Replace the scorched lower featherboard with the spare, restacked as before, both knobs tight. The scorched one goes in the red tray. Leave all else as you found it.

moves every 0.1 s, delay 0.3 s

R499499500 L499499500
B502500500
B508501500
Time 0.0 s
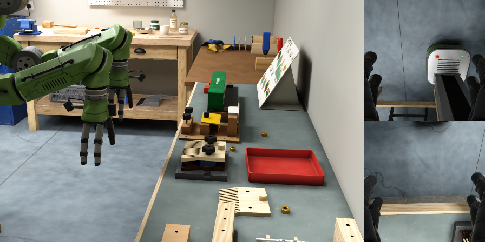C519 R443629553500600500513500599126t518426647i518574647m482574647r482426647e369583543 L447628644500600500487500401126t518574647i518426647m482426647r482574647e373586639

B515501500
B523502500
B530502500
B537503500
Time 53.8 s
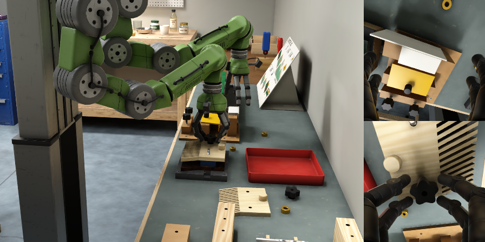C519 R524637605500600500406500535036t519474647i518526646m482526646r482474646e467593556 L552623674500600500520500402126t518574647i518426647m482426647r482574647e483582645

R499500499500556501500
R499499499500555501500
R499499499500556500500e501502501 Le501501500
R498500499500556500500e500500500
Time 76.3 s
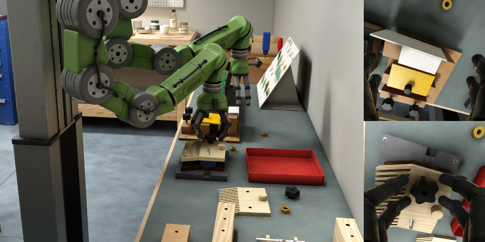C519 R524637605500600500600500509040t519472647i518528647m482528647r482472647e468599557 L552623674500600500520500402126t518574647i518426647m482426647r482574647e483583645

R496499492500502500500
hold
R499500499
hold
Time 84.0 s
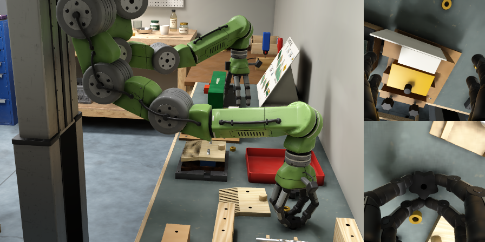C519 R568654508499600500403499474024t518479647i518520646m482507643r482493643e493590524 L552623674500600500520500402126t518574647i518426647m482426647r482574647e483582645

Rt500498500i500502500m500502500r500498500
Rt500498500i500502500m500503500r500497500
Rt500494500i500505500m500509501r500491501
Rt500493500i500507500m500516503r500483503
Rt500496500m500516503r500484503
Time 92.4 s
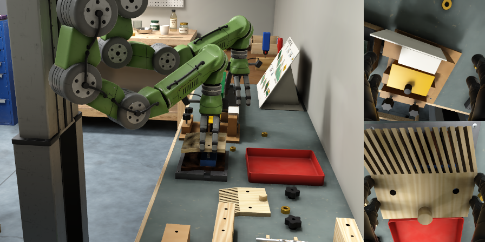C519 R522635594500600500512500599126t518425645i518575645m482575645r482425645e463596550 L552623674500600500520500402126t518574647i518426647m482426647r482574647e483582645

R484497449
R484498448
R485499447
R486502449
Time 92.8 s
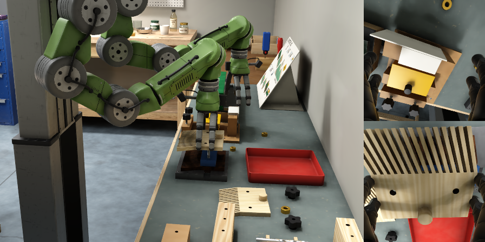C519 R518629580500600501512499599126t518425645i518575645m482575645r482425645e456593543 L552623674500600500520500402126t518574647i518426647m482426647r482574647e483582645

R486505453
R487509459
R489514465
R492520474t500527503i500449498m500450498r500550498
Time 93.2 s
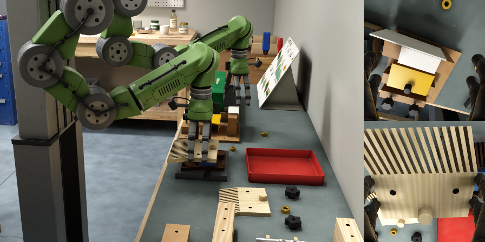C519 R512629558500600501512498599126t518425645i518575645m482575645r482425645e443592535 L551623673500600500520500402126t518574647i518426647m482426647r482574647e483582645

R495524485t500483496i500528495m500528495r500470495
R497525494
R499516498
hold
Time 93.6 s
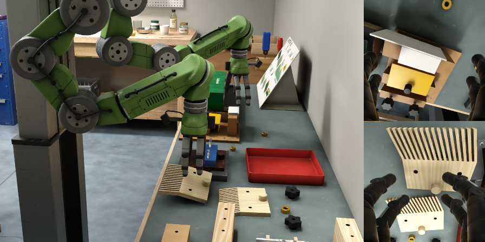C519 R508635543500600501512499599058t518454650i518529650m482529650r482473650e435595534 L551623674500600500520500402126t518574647i518426647m482426647r482574647e483582645

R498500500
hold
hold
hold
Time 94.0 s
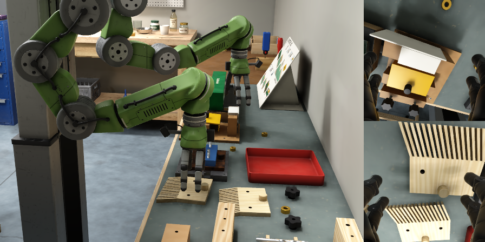C519 R508642541500600500512500599115t518433646i518565647m482565647r482435647e434598534 L552623674500600500520500402126t518574647i518426647m482426647r482574647e483582645

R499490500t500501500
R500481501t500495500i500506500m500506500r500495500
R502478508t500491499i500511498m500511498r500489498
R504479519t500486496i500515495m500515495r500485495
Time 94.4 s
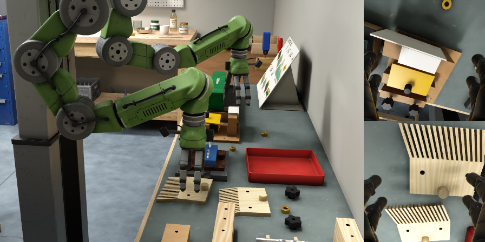C519 R508642541500600500512500599117t518433646i518566647m482566647r482433647e434598534 L552623674500600500520500402126t518574647i518426647m482426647r482574647e483582645

R508485533t500489495e517488500 Le500501500
R512491544
R514495550
R514498552
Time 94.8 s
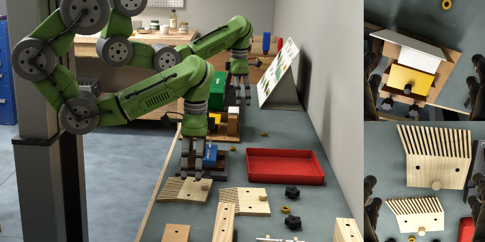C519 R509633546500600500512500599126t518424645i518576645m482576645r482423645e436594534 L552623673500600500520500402126t518574647i518426647m482426647r482574647e483582645

R514499552
R513500551
R513502550
R512506546
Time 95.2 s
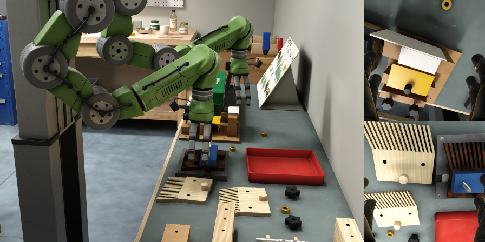C519 R515631566500600499512501599126t518417641i518583642m482582642r482417642e448593537 L552623674500600500520500402126t518574647i518426647m482426647r482574647e483583645

R509512535
R506518524
R503524512
R501526503
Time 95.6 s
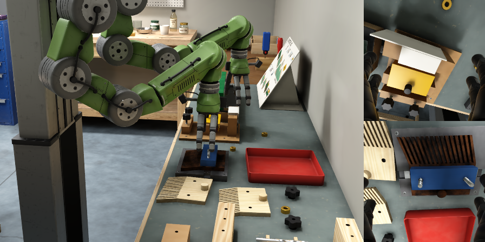C519 R520633588499600499512501599126t518417641i518583642m482583642r482417642e460594547 L552623674500600500520500402126t518574647i518426647m482426647r482574647e483583645

R499522498
R499516498
R499508499
hold
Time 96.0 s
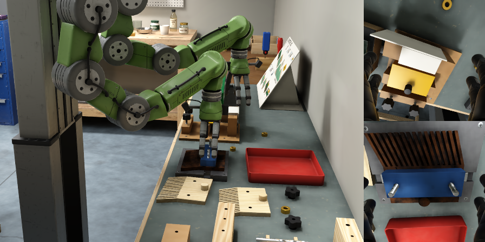C519 R522642595499600499512501599126t518417641i518583642m482583642r482417642e463599550 L552623674500600500520500402126t518574647i518426647m482426647r482574647e483583645

hold
hold
Rt500503502i500497502m500497502r500504502
Rt500508505i500491505m500491505r500510505
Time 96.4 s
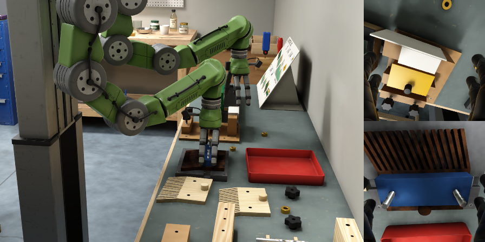C519 R522646594500600500512500599126t518417641i518583642m482583642r482417642e462602550 L552623674500600500520500402126t518574647i518426647m482426647r482574647e483583645

Rt500511506i500487505m500488505r500513505
Rt500510503i500487503m500488503r500512503
Rt500508501m500491501
Rt500501500i500498501m500498501r500502501
Rt500505502i500480505m500481505r500521505
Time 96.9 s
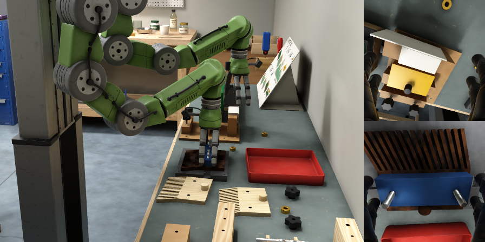C519 R522646594500600500512500599126t518424645i518576645m482576645r482425645e462602549 L552623674500600500520500402126t518574647i518426647m482426647r482574647e483583645

Rt500518505i500460506m500460506r500541506
Rt500529505i500446502m500447502r500555502
Ri500449502m500449502
R499498499i500451502m500451502
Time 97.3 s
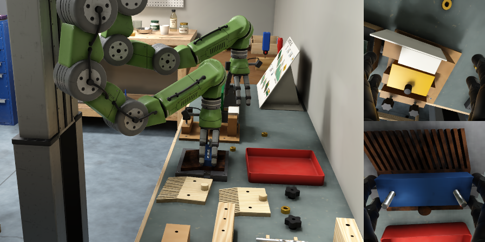C519 R522647594500600500512500599126t518428646i518571646m482571646r482428646e462602549 L552623674500600500520500402126t518574647i518426647m482426647r482574647e483583645

R499491499m500452502r500553503
R499484499t500527505i500452502m500453502r500552503
R499480499i500453502m500454503r500551503
R499479499t500526505i500454503m500455503r500550503
R499479499
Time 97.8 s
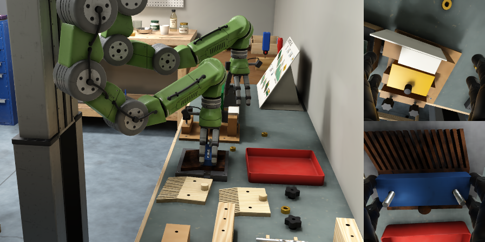C519 R522645594500600500512500599124t518428646i518568647m482568647r482429646e462601550 L552623674500600500520500402126t518574647i518426647m482426647r482574647e483583645

R499479498t500525505i500456503m500456503r500549503
R497479494
R494481487500501500500
R489485473500502500500
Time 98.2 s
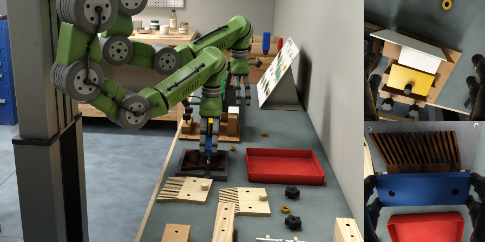C519 R522636594500600500512500599124t518428646i518568647m482569647r482429646e463597550 L552623674500600500520500402126t518574647i518426647m482426647r482574647e483583645

R484490460499502500500
R481494452499502500500
R480498448500503501500
R480500448500503501500
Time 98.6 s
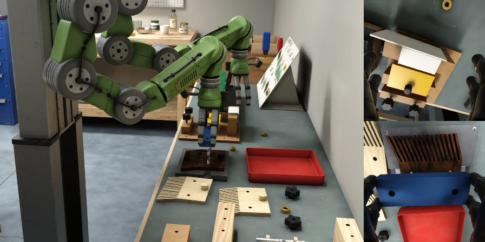C519 R520629588500600501513499599124t518428646i518568647m482569647r482429646e460593547 L552623674500600500520500402126t518574647i518426647m482426647r482574647e483583645

R480502449499503500500
R481505450498503500500
R482510454
R486517466499502501500
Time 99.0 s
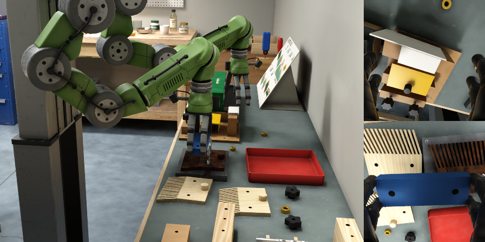C519 R513627567500600501517498599124t518428646i518568647m482569647r482429646e447592537 L551623673500600500520500402126t518574647i518426647m482426647r482574647e483583645

R491523478
R496526489
R498525496
R498520499i500457503m500457503
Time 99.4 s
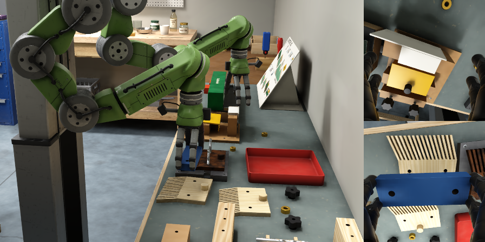C519 R506631549500600501520499598124t518428646i518568647m482569647r482429646e434594533 L551623674500600500520500402126t518574647i518426647m482426647r482574647e483583645

R498514500
R498508500
hold
hold
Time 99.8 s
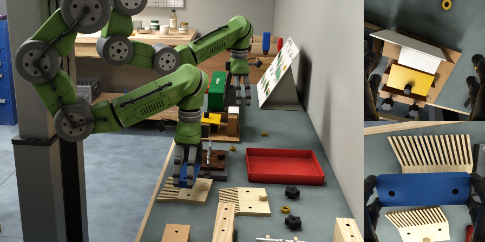C519 R505641546500600500521500598124t518428646i518568647m482569647r482429646e432600533 L552623674500600500520500402126t518574647i518426647m482426647r482574647e483583645

hold
R500506499
R500513499
R499515500
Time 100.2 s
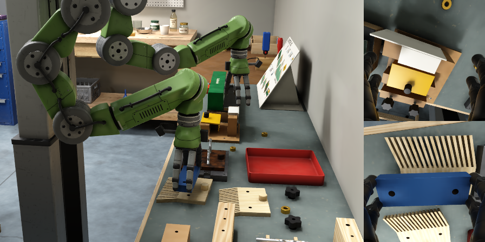C519 R505643546500600500521500598124t518428646i518568647m482569647r482429646e431601533 L552623674500600500520500402126t518574647i518426647m482426647r482574647e483583645

R499513500
R499509500
R498507499
hold
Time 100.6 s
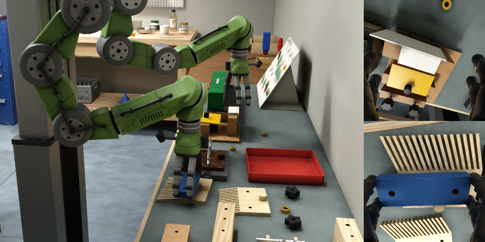C519 R505649546500600500521500598124t518428646i518568647m482569647r482429646e431603533 L552623674500600500520500402126t518574647i518426647m482426647r482574647e483583645

hold
hold
R500500500t500518504i500468504m500468504r500538505
Rt500506502i500489503m500490503r500513504
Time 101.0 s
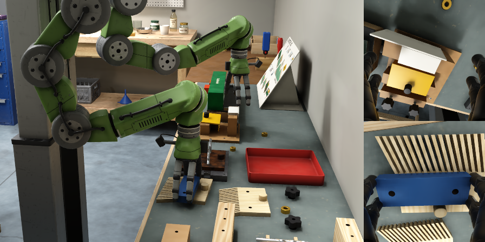C519 R505651546500600500521500598124t518428646i518568647m482569647r482429646e430604533 L552623674500600500520500402126t518574647i518426647m482426647r482574647e483583645

Rt500499500i500501500m500501500r500499500
R499500499500501500500t500499500i500501500m500501500r500499500
Rt500499500i500501500m500501500r500499500
Rt500498500i500501500m500501500r500499500
Rt500495499i500505499m500505499r500495499
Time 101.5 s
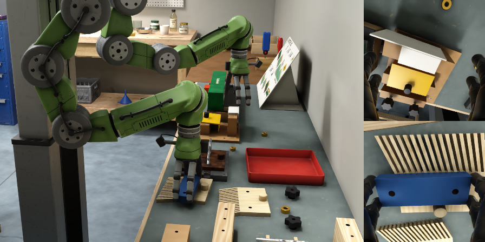C519 R505651546500600500521500598126t518427646i518570647m482570647r482428646e430604533 L552623674500600500520500402126t518574647i518426647m482426647r482574647e483583645

Rt500491495i500511495m500511495r500490495
Rr500492496
R499499500t500496497
hold
hold
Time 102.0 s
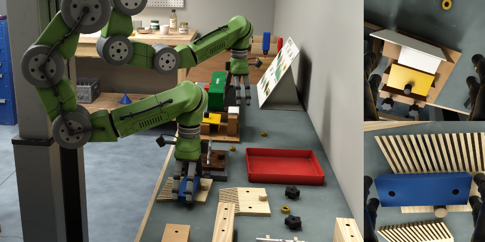C519 R505651546500600500522500598126t518419643i518578644m482578644r482420643e430604533 L552623674500600500520500402126t518574647i518426647m482426647r482574647e483583645

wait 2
R499498500
R499491500
R499482499
R498474500
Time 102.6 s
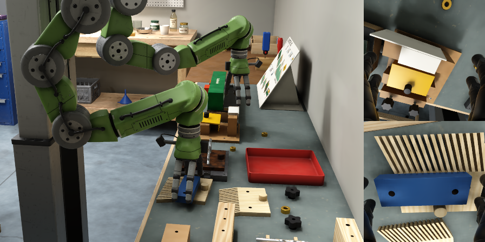C519 R505651546500600500522500598126t518417641i518583642m482583642r482417642e430604533 L552623674500600500520500402126t518574647i518426647m482426647r482574647e483583645

R499469500
R500470503500499500500
R502473508
R507480522500499500500
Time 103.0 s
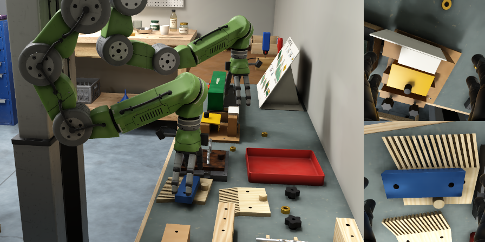C519 R505644546500600500522500598126t518417641i518583642m482583642r482417642e431602533 L552623674500600500520500402126t518574647i518426647m482426647r482574647e483583645

R513486535500498500500
R516492544500497500500
R517496548500497500500
R518499549501498500500
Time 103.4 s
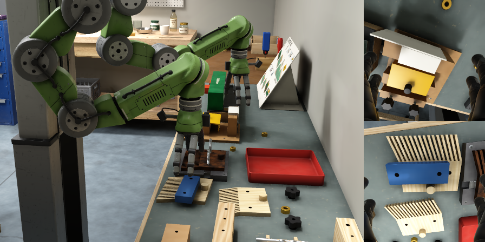C519 R506633551500600500521500598126t518417641i518583642m482583642r482417642e436596533 L551623674500600500520500402126t518574647i518426647m482426647r482574647e483583645

R517500549501498500500
R517501548501497500500
R516504545
R513509538502498499500
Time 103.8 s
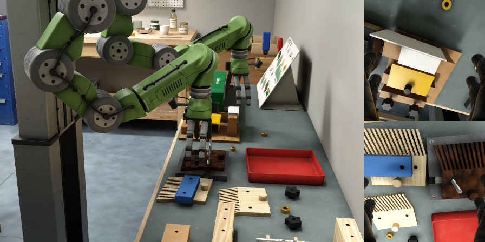C519 R514631571500600499517501599126t518417641i518583642m482583642r482417642e450595539 L552623674500600500520500402126t518574647i518426647m482426647r482574647e483583645

R510515528502498499500
R505522515
R501527505501499499500
R499529499
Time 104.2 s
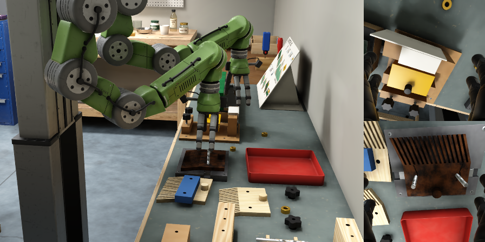C519 R521633590499600499514501599126t518417641i518583642m482583642r482417642e462597549 L552623674500600500520500402126t518574647i518426647m482426647r482574647e483583645

R499527498
R499522499
R499515499
R499507499
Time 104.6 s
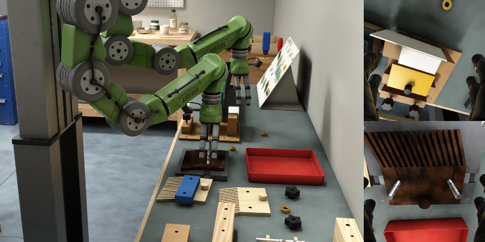C519 R522644594500600499512501599126t518417641i518583642m482583642r482417642e463603550 L552623674500600500520500402126t518574647i518426647m482426647r482574647e483583645

hold
hold
Rt500505503i500497502m500496502r500504502
Rt500511505i500491505m500491505r500510505
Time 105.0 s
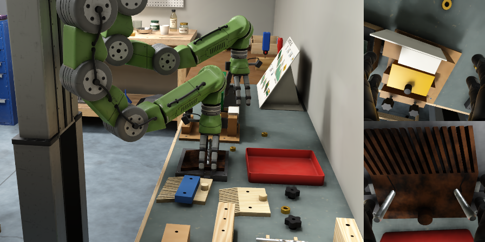C519 R522651594500600500512500599126t518417641i518583642m482583642r482417642e462606549 L552623674500600500520500402126t518574647i518426647m482426647r482574647e483583645

Rt500514505i500488505m500487505r500513505
Ri500487503m500488503r500512503
Rt500501500i500492503m500493503r500506502
Rt500513504i500473508m500474508r500524507
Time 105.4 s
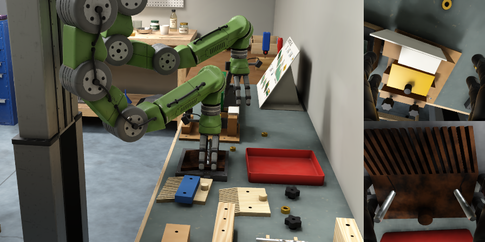C519 R522651594500600500512500599126t518423645i518578644m482578644r482422644e462606549 L552623674500600500520500402126t518574647i518426647m482426647r482574647e483583645

Rt500527506i500455508m500455508r500544508
Rt500532506i500449506m500449506r500551506
hold
hold
R499498499
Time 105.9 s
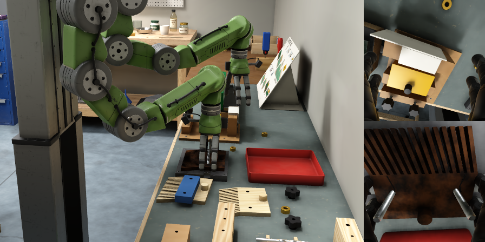C519 R522651594500600500512500599126t518425645i518575645m482575645r482425645e462606549 L552623674500600500520500402126t518574647i518426647m482426647r482574647e483583645

R499492499
R499484500
R499480500
R499479499
R499479499
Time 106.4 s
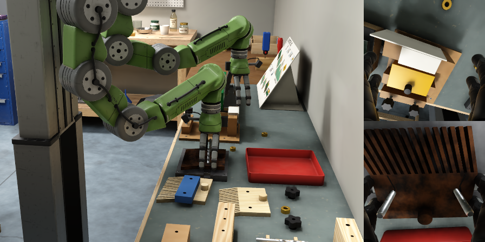C519 R522649594500600500512500599126t518425645i518575645m482575645r482425645e462606549 L552623674500600500520500402126t518574647i518426647m482426647r482574647e483583645

R499479499
R499479499
R501479499
R510480498
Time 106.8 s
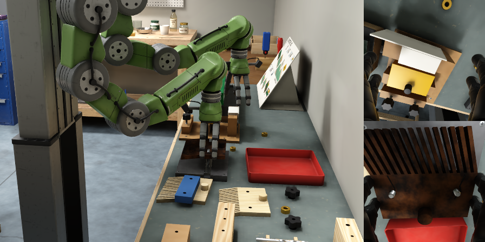C519 R522640594501600500512500599126t518425645i518575645m482575645r482425645e463602550 L552623674500600500520500402126t518574647i518426647m482426647r482574647e483583645

R521482496
R536487494500499500500
R547493493
R552496492500499500500
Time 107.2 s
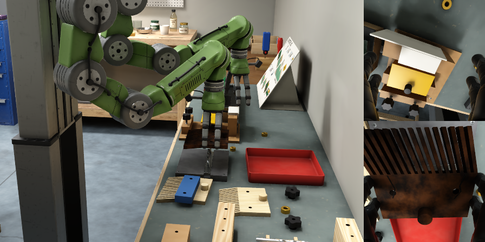C519 R526632594500600500512500599126t518425645i518575645m482575645r482425645e465597552 L551623674500600500520500402126t518574647i518426647m482426647r482574647e483583645

R553498491
R553499491500499499500
R552501492501498499500
R546506493t500532506m500451506
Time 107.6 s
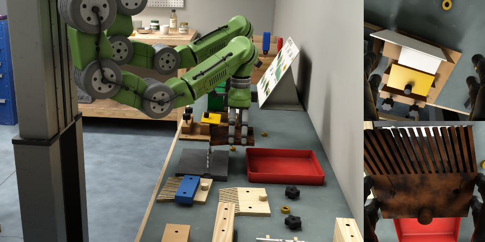C519 R543629591499600500511500599126t518425645i518575645m482575645r482425645e480592556 L552623674500600500520500402126t518574647i518426647m482426647r482574647e483583645

R538513493
R524519495
R511522498
R502520499500499498500
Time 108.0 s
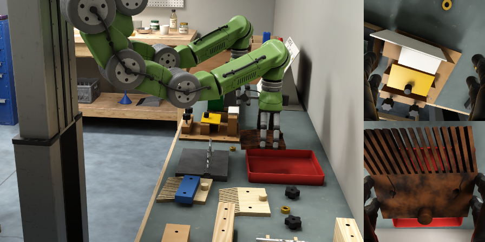C519 R568632588498600500509500600126t518425645i518575645m482575645r482425645e497585559 L552623674500600500520500402126t518574647i518426647m482426647r482574647e483583645

R499515499
R498508500
hold
hold
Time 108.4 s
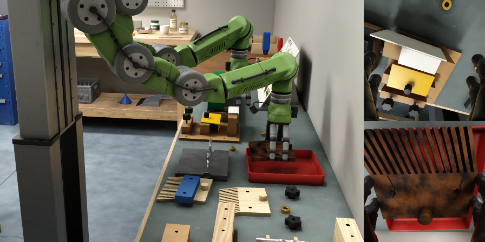C519 R573640587499600500508501600126t518425645i518575645m482575645r482425645e502583559 L552623674500600500520500402126t518574647i518426647m482426647r482574647e483583645

hold
R505504500
R511510502
R510516502501500499500
R504520500
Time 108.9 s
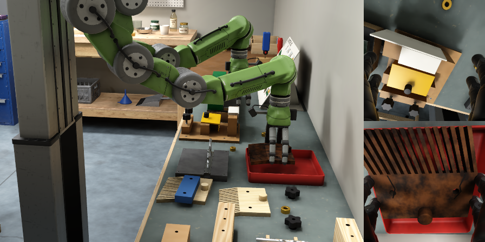C519 R573642588500600500508500600126t518425645i518575645m482575645r482425645e501585559 L552623674500600500520500402126t518574647i518426647m482426647r482574647e483583645

R500520499
R499516499
R498511499
R498507499
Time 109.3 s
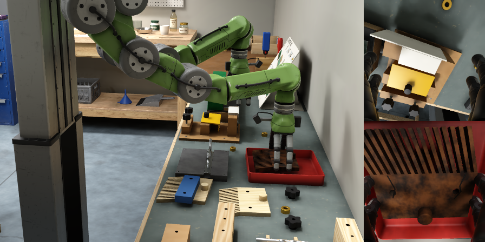C519 R577649588500600500508500600126t518425645i518575645m482575645r482425645e505582560 L552623674500600500520500402126t518574647i518426647m482426647r482574647e483583645

R498503499500500500500
hold
hold
R499499499t500524506i500463507m500464507r500538507
